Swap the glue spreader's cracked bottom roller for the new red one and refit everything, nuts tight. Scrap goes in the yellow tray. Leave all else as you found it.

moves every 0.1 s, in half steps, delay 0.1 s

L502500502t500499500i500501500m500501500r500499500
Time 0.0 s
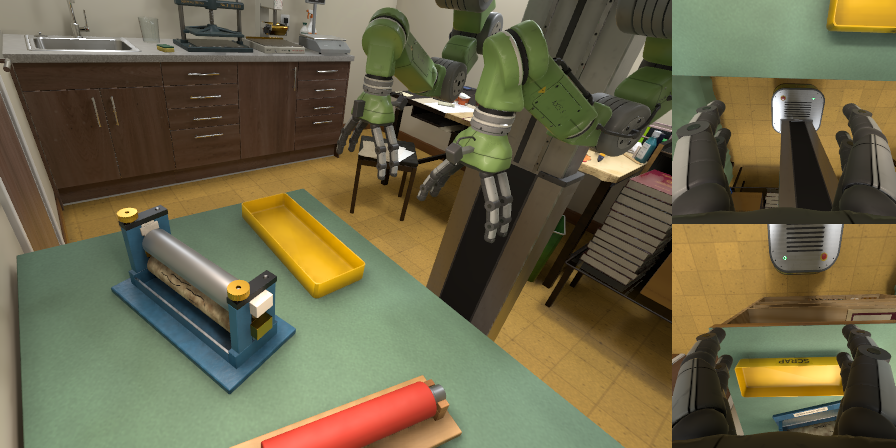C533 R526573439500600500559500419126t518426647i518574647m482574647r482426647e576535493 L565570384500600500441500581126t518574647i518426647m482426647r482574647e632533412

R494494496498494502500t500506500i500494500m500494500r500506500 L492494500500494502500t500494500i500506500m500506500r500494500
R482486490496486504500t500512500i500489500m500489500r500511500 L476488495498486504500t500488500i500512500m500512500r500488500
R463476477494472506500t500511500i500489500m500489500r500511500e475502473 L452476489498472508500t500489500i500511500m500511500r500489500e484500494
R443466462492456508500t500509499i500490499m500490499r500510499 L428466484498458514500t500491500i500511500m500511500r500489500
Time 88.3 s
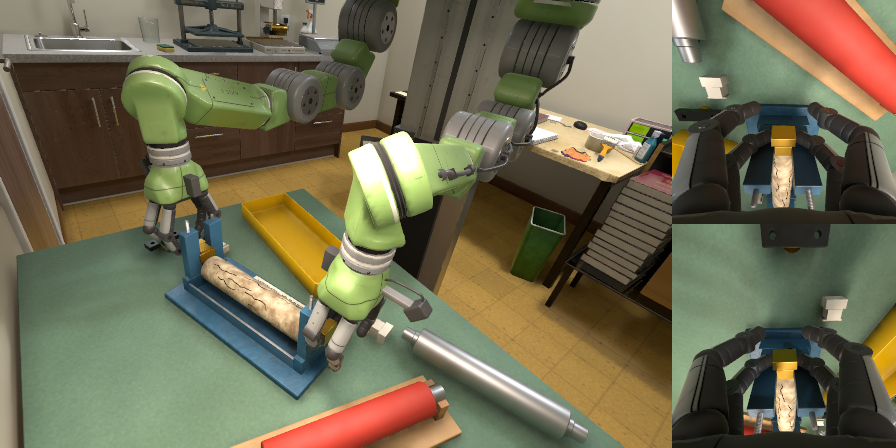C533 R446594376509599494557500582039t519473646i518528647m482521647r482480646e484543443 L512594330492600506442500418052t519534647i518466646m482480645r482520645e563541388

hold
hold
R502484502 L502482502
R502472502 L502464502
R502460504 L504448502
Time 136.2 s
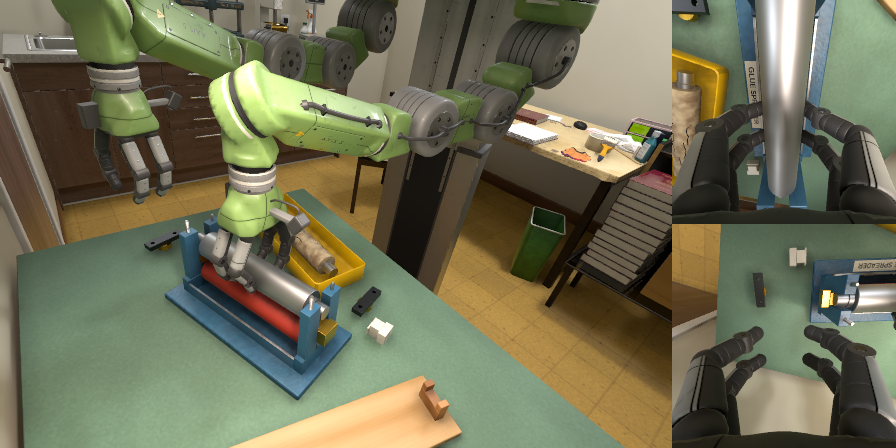C533 R429567376500600500581500442045t518470647i518530646m482530646r482470646e475524437 L479588353500600500442500419037t519525645i518473646m482473646r482525646e542537398

hold
hold
Rt500501500i500499500m500499500r500501500 L506498504t500482494i500528490m500528490r500474490
Rt500507498i500491498m500491498r500509498 Lt501500500i500501500m500501500r500499500
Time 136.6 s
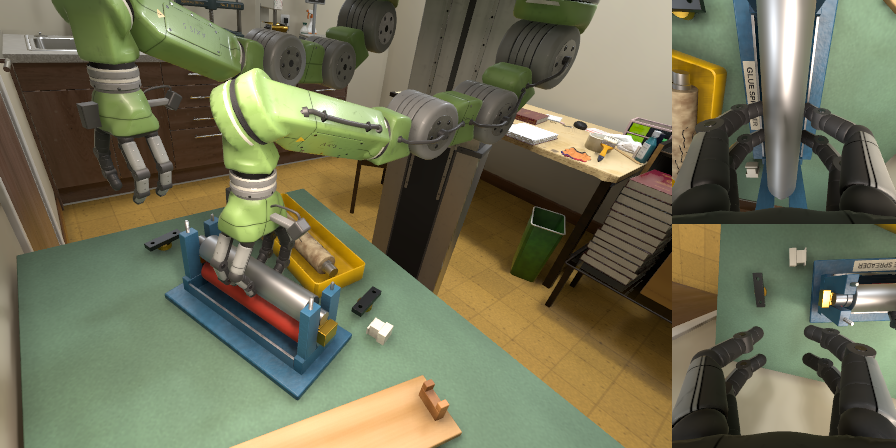C533 R429567376500600500581500442045t518470647i518530646m482530646r482470646e475524437 L479589353500600500442500419037t518525645i518473646m482473646r482525646e542537398

R506496504t500502500i500498500m500499500r500502500 Lt500501500i500499500m500499500r500501500
Rt500505499i500493499m500494499r500506499 L506498502t500501500i500499500m500499500r500501500
Rt500498501i500502501m500502501r500497501 Lt499501500i500498500m500498500
R504500504500498500500m500502501 L506496502t500501500i500498500m500498500r500501500
R510508510500486500500r500497501 L506482502t500505500i500495500m500495500r500505500
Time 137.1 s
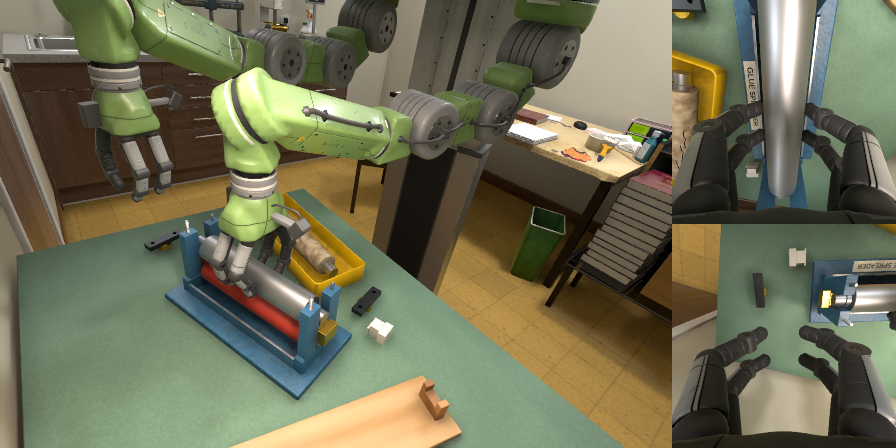C533 R429567376500600500581500442034t518475646i518525646m482525645r482475646e475524437 L479589353500600500442500419042t518529646i518470646m482471646r482529646e542537398

R516520518500470498500 L510466502i500496500m500496500r500506500
R523536531498448498500i500501500 L522452499
R529548541496430498500 L538450497502500502500r500502500
R535562551496412498500 L556458495
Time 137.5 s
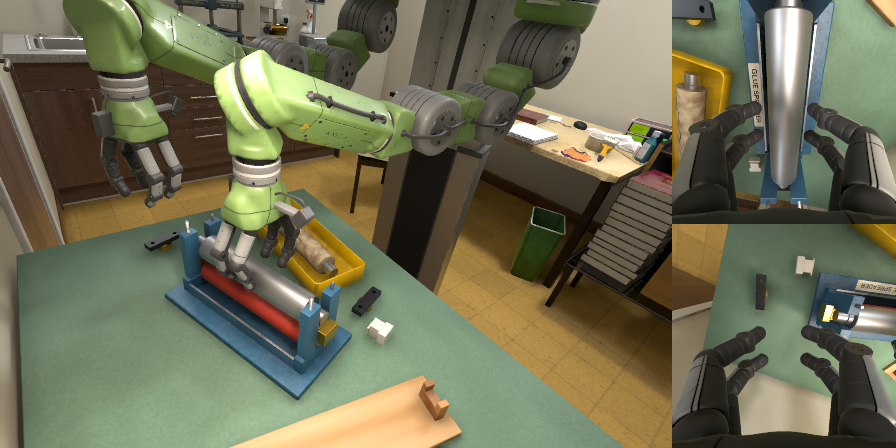C533 R431572379501600499592499461039t518472647i518527646m482528646r482472647e477530440 L481583353500600500442500419051t518533646i518466646m482467646r482534646e543535398

R539570555496402498500 L572466494502500502500
R541574555494396498500 L592468488
R541574555494398498500 L608466485504500502500
R537566551494408498500 L618466485504500502500
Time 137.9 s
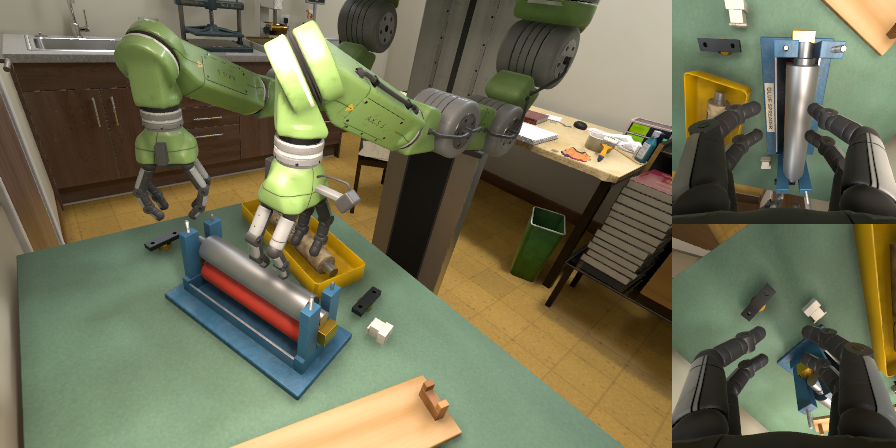C533 R439586390503600496596498528040t518472647i518528646m482528646r482472647e484544451 L495575351497600501442499419052t518534646i518466646m482466646r482534646e553536399

R531556543494422498500 L620468485504500502500
R523540531496442500500 L616478485504500502500
R515526520498462500500 L606488485
R508512510498480500500e504500506 L590502488504500500500
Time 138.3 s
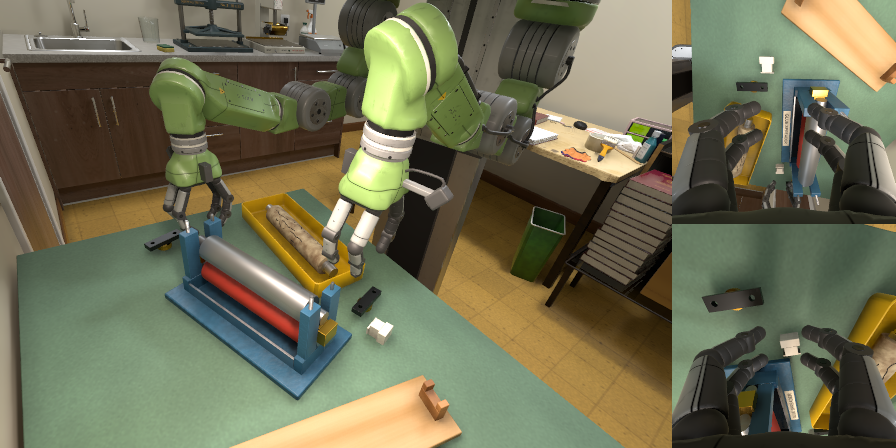C533 R445599399507600495565500576040t518472647i518528646m482528646r482472647e490553460 L519569347494600503442499419052t518534646i518466646m482466646r482534646e569534401

Re500494502 L574516490
L554538493502500500500
L538556497e520538507
Re498500498 L520572499e512544506
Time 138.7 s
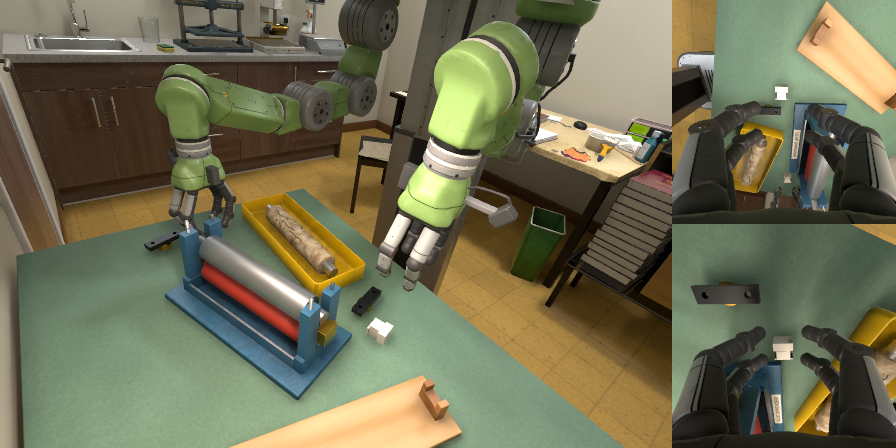C533 R446600400507600495558500582040t518472647i518528646m482528646r482472647e491553462 L535572345493600505442500418052t518534646i518466646m482466646r482534646e578536403

L508584500
L502590502500500500500
L500588502
L500570502
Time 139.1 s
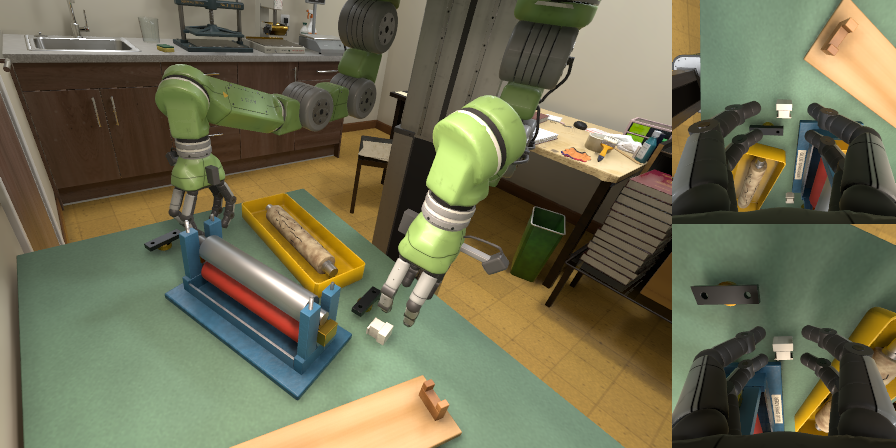C533 R446600400507600495558500581040t518472647i518528646m482528646r482472647e491553461 L537587344493600505442500418052t518534646i518466646m482466646r482534646e581548405

L502546504
L502520504
hold
hold
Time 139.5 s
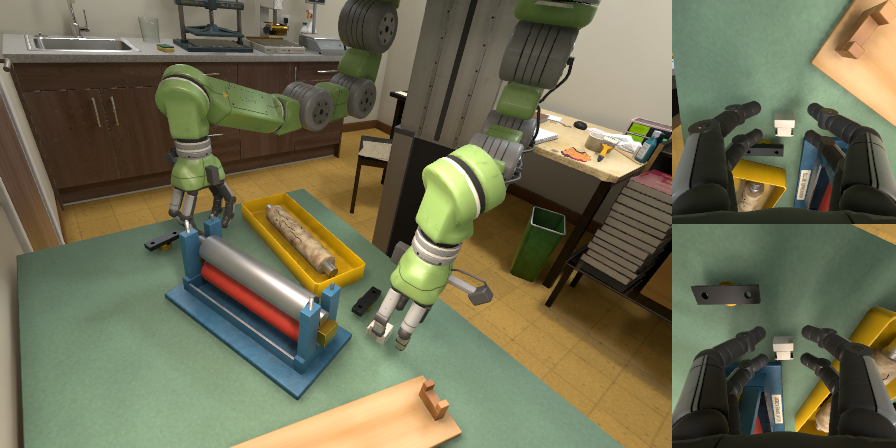C533 R446600400507600495558500581040t518472647i518528646m482528646r482472647e491553461 L537601344493600505442500419052t518534646i518466646m482466646r482534646e581555406

hold
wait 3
R500500500 L498500500
hold
hold
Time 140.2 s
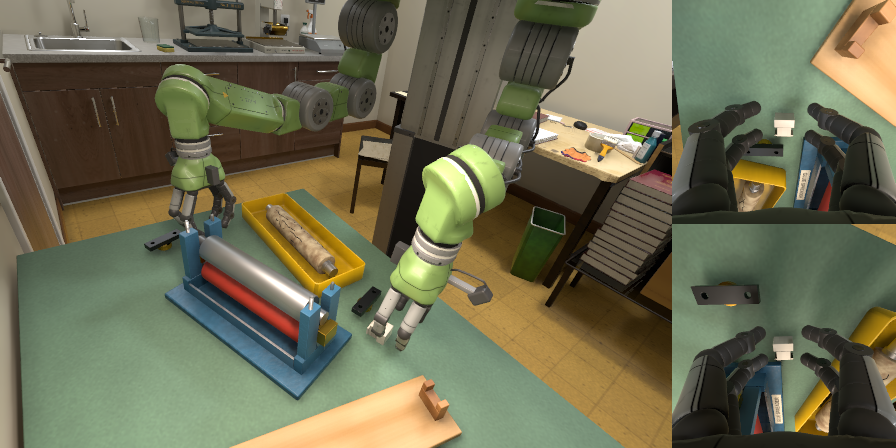C533 R446600400507600495558500581040t518472647i518528646m482528646r482472647e491553461 L537601344493600505442500418052t518534646i518466646m482466646r482534646e581555406

L500498502
hold
R502500502 L502500502
R502514500500498500500 L502516502
R502530500 L502532502
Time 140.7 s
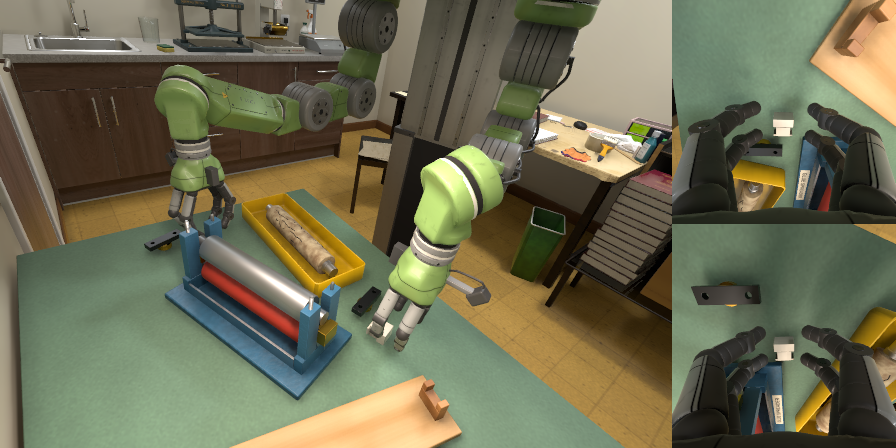C533 R446601400507600495558500582040t518472647i518528646m482528646r482472647e491553461 L537601344493600505442500418052t518534646i518466646m482466646r482534646e581555406

R500536500500498500500 L502536500
R500534502 L502532500
R500518502 L502520502
R502506502
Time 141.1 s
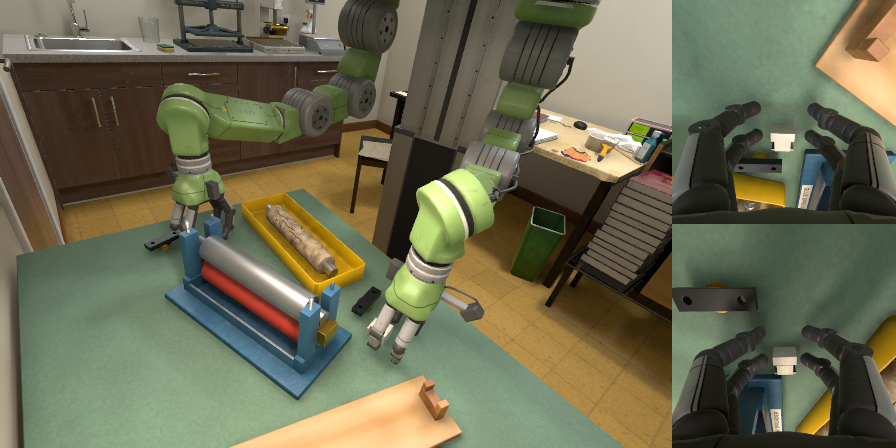C533 R446608399508600495557500582040t518472647i518528646m482528646r482472647e491556461 L537609344493600505442500419052t518534646i518466646m482466646r482534646e581559406

R502498502
hold
Lm500509500r500490500
Lm500513501r500487501
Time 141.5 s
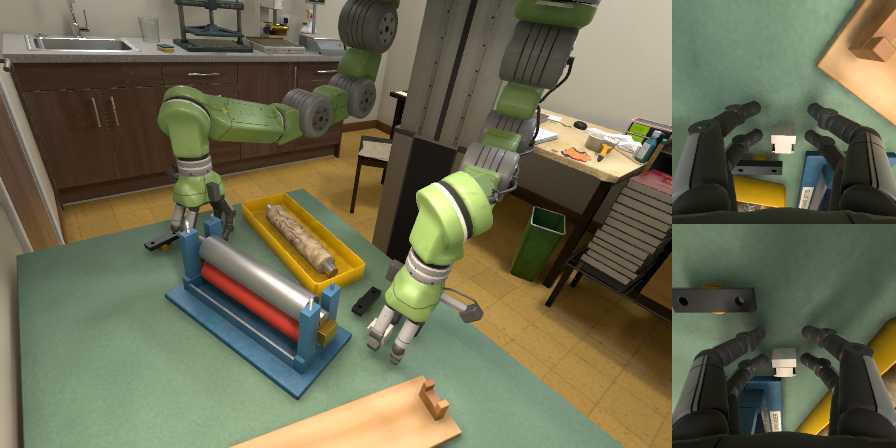C533 R446609400507600495557500582040t518472647i518528646m482528646r482472647e491557461 L537609344493600505442500418052t518534646i518466646m482466646r482534646e581559406

Lm500521494r500479494
Lm500521493r500479493
Lm500520492r500480492
Lm500520492r500480492
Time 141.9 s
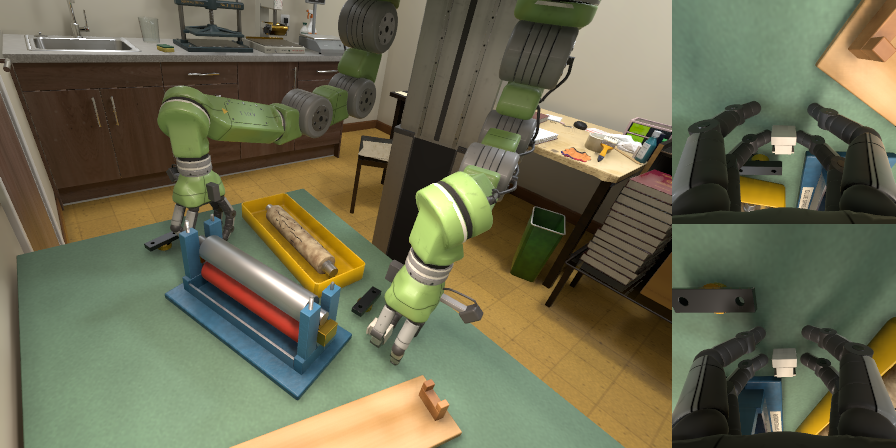C533 R446609399507600495557500582040t518472647i518528646m482528646r482472647e491557461 L537609344493600505442500418052t518534646i518466646m482480645r482521645e581559406

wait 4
Rm500490502r500511501
Rm500479493r500521493
Rm500479493r500521493
Rm500480492r500520492
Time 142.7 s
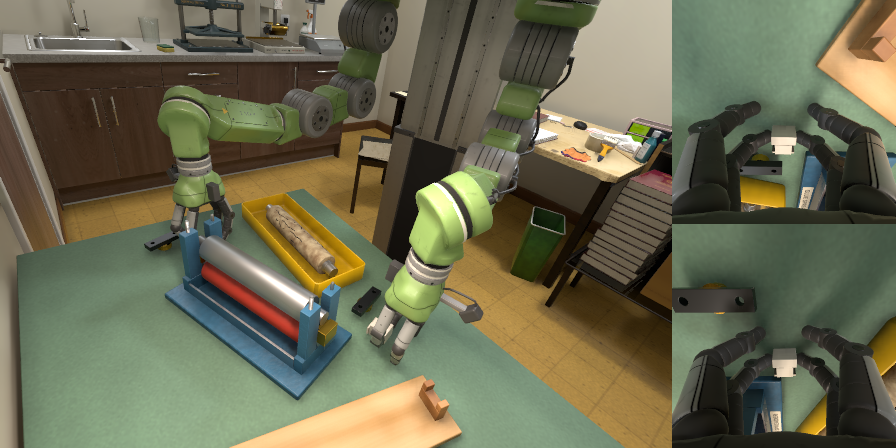C533 R446609399507600495557500582040t518472647i518528646m482521646r482480646e491557461 L537609344493600505442500418052t518534646i518466646m482480645r482520645e581559406

Rm500480492r500520492
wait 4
R500484500 L498484498
R498468496 L496468494
R492454488 L488456486
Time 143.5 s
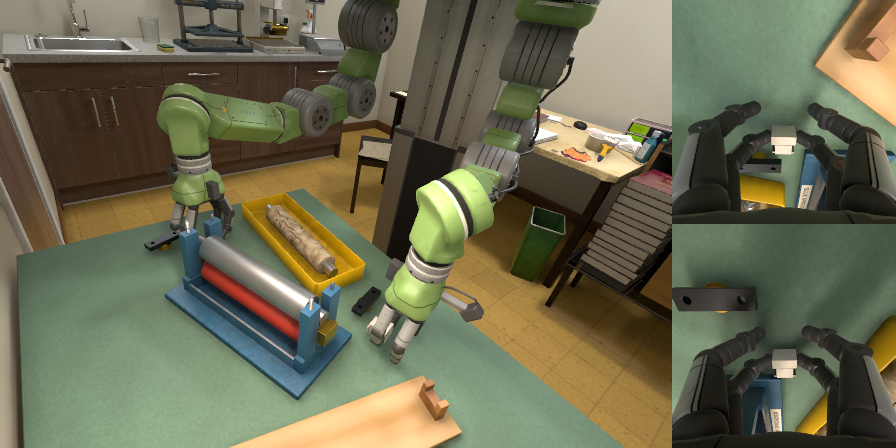C533 R446607399507600495557500582040t518472647i518528646m482520646r482480645e491556461 L537607343493600505442500419052t518534646i518466646m482480645r482520645e581559406

R489446478 L483450474
R481430467 L471434459
R477420461 L463422449
R477418459500502500500 L463418447500500502500
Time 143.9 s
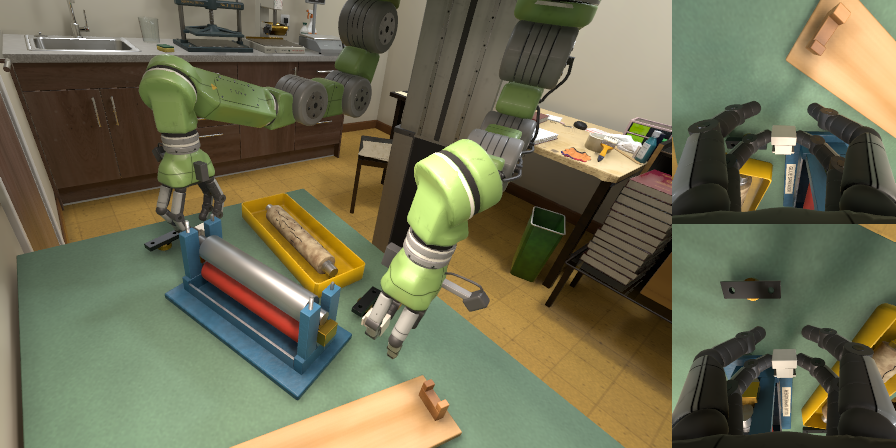C533 R442594394507600495557500582040t518472647i518528646m482520646r482480645e487548456 L532595337493600505442500418052t518534646i518466646m482480645r482520645e577551399

R481424463 L465422451
R493434464 L465432463
R507444464498500500500 L461440479
R523458461 L452456499
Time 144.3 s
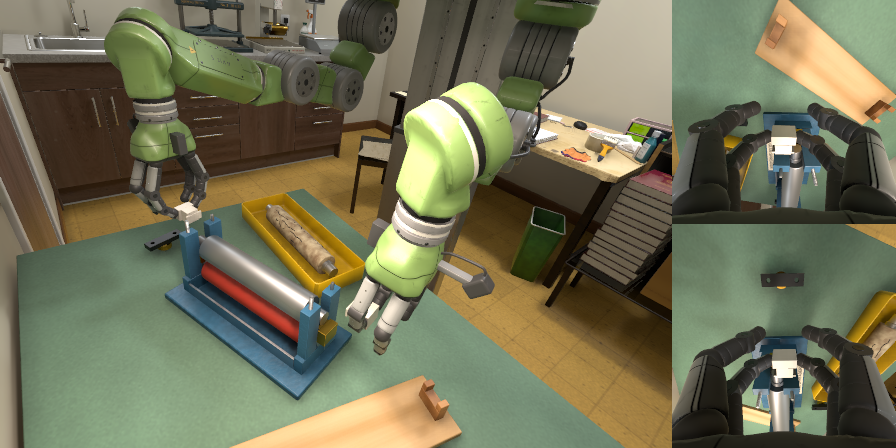C533 R439579385507600495558500582040t518472647i518528646m482520646r482480645e482535448 L523580327493600506442500419052t518534646i518466646m482480645r482520645e569536388

R535472461498502500500 L448470513
R537486469 L453484521
R529494481 L467492521500500502500
R516498492 L486498514
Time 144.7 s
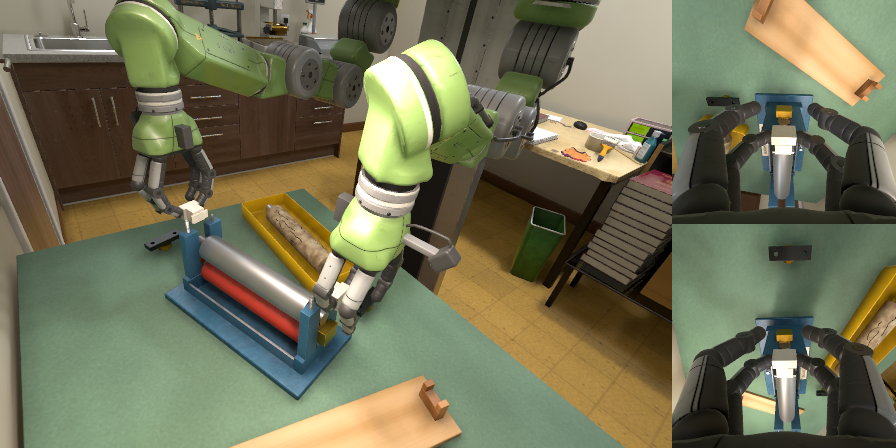C533 R445574377507600495558500581040t518472647i518528646m482520646r482480645e483530443 L513575329493600505442500419052t518534646i518466646m482480645r482520645e563530387

R508498500 L498498506
L502498504
hold
hold
hold
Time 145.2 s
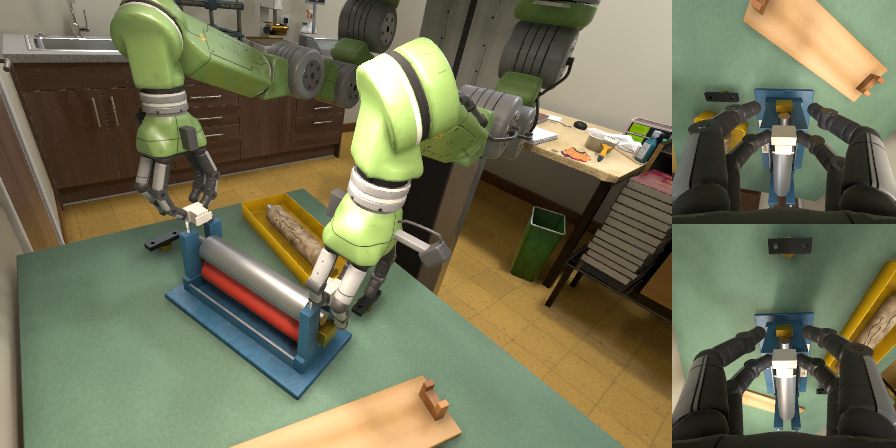C533 R447574376507600494558500581040t518472647i518528646m482520646r482480645e484530442 L512575330492600505442500419052t518534646i518466646m482480645r482520645e562531387

R502508504498498498500 L502508502502498504500
R502516504498498496500 L504516502504498508500
R502522502 L504522502504498506500
R502522502 L502524502
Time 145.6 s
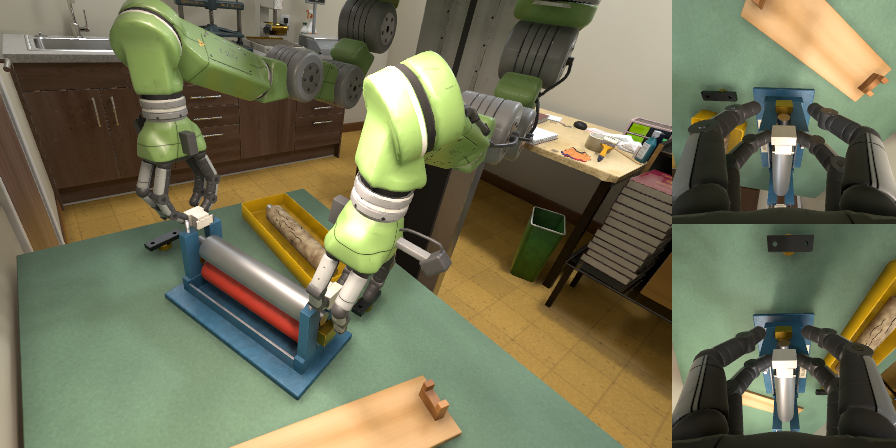C533 R446577376509599494558500582040t518472647i518528646m482520646r482480645e484532443 L512577330489599507443499418052t518534646i518466646m482480645r482520645e563533387

R502528502 L502530502
R502528504 L502530502
R502518504 L502518502
hold
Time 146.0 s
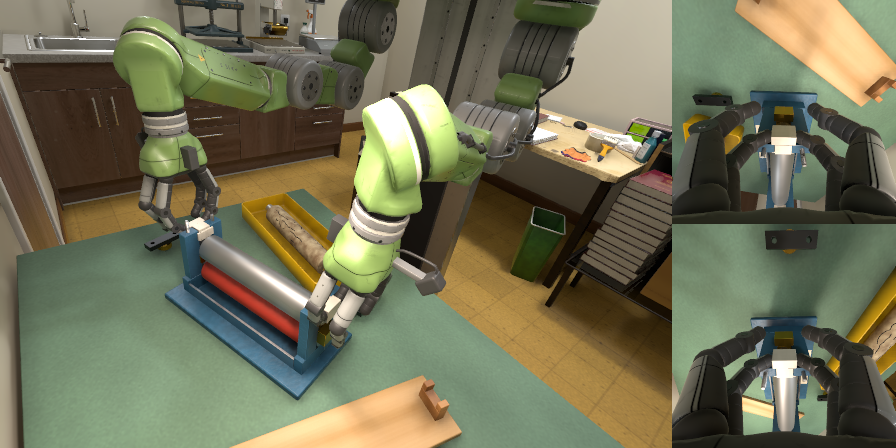C533 R447583376509599494558500582040t518472647i518528646m482520646r482480645e484535443 L512583330489599508443500418052t518534646i518466646m482480644r482520645e563537387

L502498504
hold
R502500502m500485495r500515495 Lm500515495r500485495
Rm500495499r500505499 Lm500505499r500495499
